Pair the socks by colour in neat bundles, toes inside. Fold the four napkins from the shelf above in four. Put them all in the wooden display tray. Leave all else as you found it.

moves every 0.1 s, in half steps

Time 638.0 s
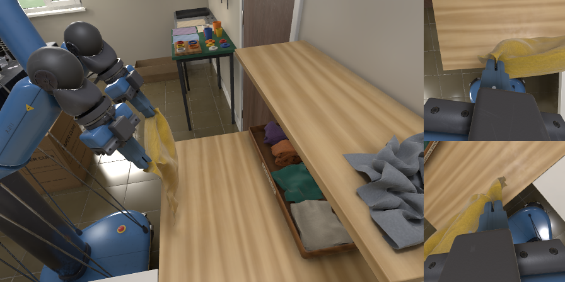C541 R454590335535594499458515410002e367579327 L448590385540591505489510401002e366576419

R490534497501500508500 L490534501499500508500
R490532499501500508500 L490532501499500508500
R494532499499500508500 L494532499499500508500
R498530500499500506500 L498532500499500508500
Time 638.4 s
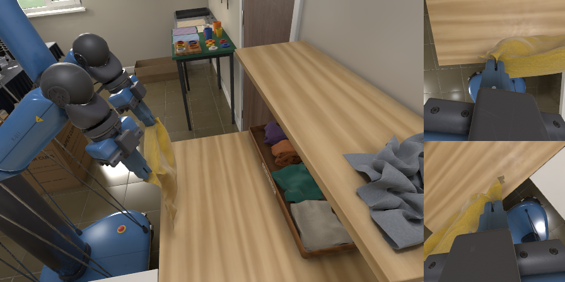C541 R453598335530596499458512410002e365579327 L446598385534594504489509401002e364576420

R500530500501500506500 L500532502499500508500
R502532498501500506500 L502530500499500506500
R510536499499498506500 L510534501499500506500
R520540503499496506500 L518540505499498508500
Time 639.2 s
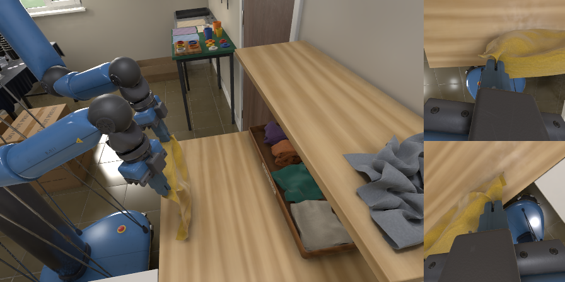C541 R461615336521598499461508408002e371578327 L455615386523597503491506401002e370574419

R540534506497494504500 L538534505497496504500
R542532506497496504500 L540532506499496504500
R540534506497496504500 L539534508499496504500
R540534506497494504500 L540534506497496504500
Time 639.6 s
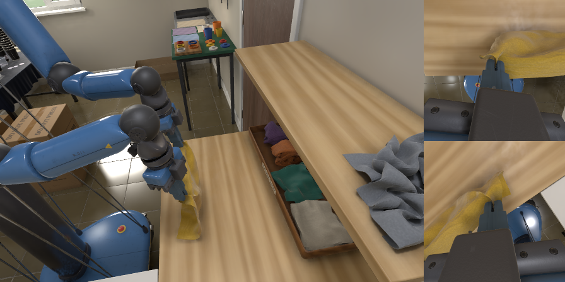C541 R470623338518598498464505407002e380577329 L463623388519598503494504400002e378571418

R540534506 L540534506497496504500
R539534508500496502500 L542534506499496504500
R539534508497494504500 L540534506499496504500
R540532506497494504500 L540534506498496502500
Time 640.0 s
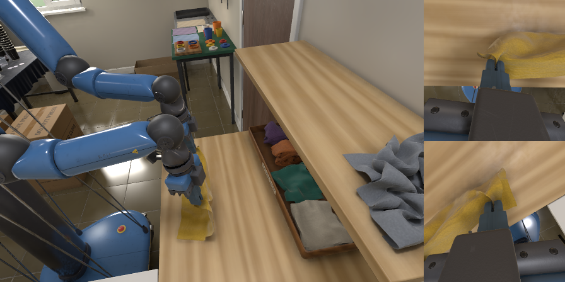C541 R478630339516599497468503405002e389574330 L471630389516599503497503400002e388566416

R540534506497496504500 L540534506498496502500
R536534505497494504500 L536534505497494504500
R512532502500492502500 L512532504497492504500
R486530500500492502500 L484530500498490502500
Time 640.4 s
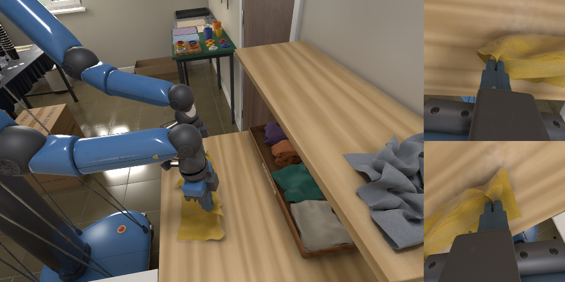C541 R484639340513599497473501404002e398570331 L478639390513599502502501400002e397560414

R472528498500490502500 L470528498498488502500
R470528498502488502500 L470526498498488502500
R472528498502490502500 L472530498500488502500
R474530498502490502500 L474532496499488504500
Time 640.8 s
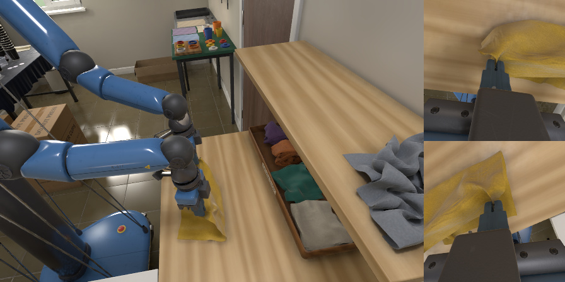C541 R478645339511599498481501402002e394572331 L471645389512599502512500401002e393563415

R474532498501490504500 L472532496497488504500
R472532498499490504500 L470532496497490504500
R468532497499490504500 L468532497499490504500
R468530497501492504500 L470528498499490504500
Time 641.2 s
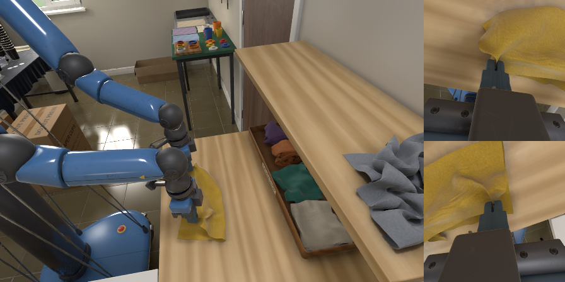C541 R472653339508600500488501401002e390573330 L465653389508600502520500402002e391564415

R482516497 L480518499
L494506499500498502500
R500500500
L502498500500498500500
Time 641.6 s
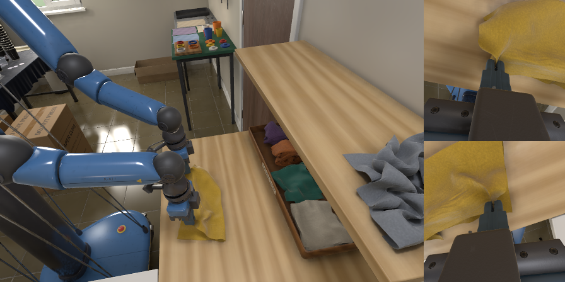C541 R470654339507600500489501401002e389574330 L463654388507600501522500402002e391564414

hold
hold
hold
hold
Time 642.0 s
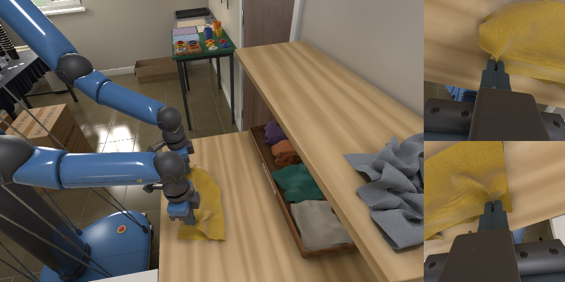C541 R470654339507600500489501401002e389574330 L463654388507600502522500403002e390564414

hold
R500498500
hold
hold
R504478499498504498500 L506480501490502501500
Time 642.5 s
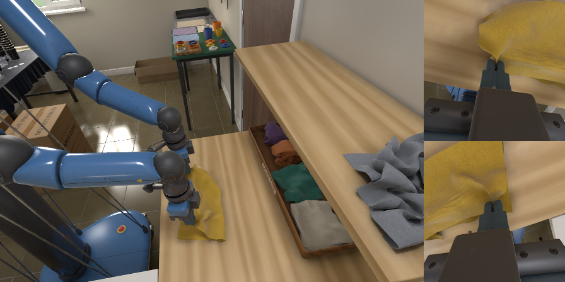C541 R470654339507600500489501401002e389574330 L463654388507600502522500403002e390564414

R510456499499510496500 L512458502480506501500
R512450502499512494500 L512450502476506501500
R510450499499512494500 L512452502476504501500
R510450499499512496500 L514452502477504503500
